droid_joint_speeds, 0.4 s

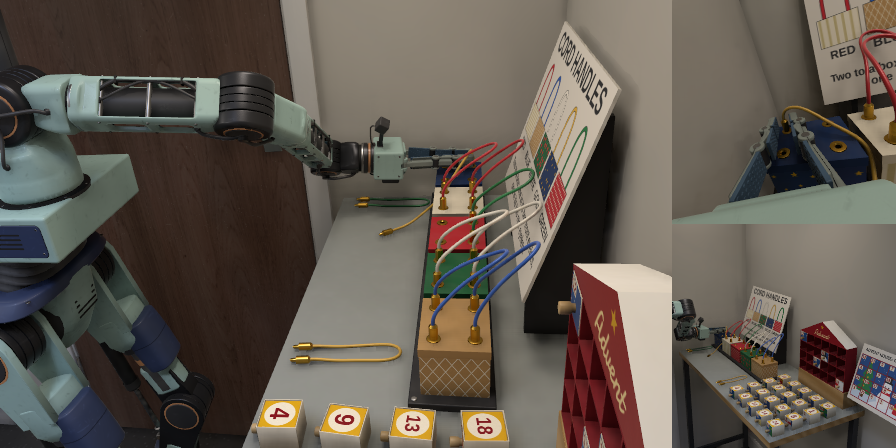R joints -4 93 55 83 -1 -78 125, 708 384 108, 98 16 -9, 16 -99 -1, 21. Torso joints 414. Base. Camera 726 -816 584, -22 86 -45, 98 19 -11

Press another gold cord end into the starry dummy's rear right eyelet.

[0.27, -0.37, 0.31, 0.65, 0.88, 0.15, -0.53, 0.85, 0.000, 0.000, 0.000, 0.000]
